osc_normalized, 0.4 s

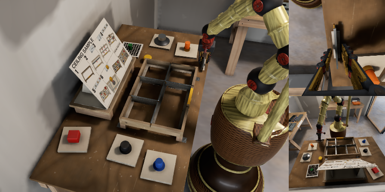R 319 -345 862, 1 -27 -96, 100 4 0, 30. Base. Camera 281 985 1978, 21 -63 -75, -96 -29 -2

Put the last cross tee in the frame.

[-0.001, -0.003, -0.023, 0.000, 0.000, 0.000, 0.55, 0.000, 0.000, 0.000]
